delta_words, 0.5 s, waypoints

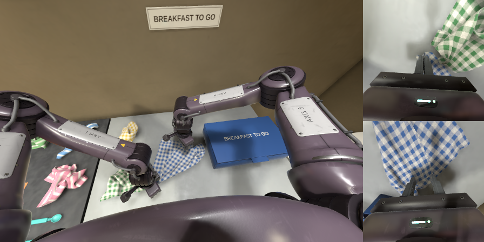R 10 611 310, 1 100 0, -54 0 84, 42. L -134 642 110, -1 100 0, -62 0 78, 2. Base. Head -8 52. Camera 669, 0 79 61, 100 0 0

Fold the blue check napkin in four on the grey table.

R right 3 down 13 away 5 ccw 19 L right 0 open 2 B500500500
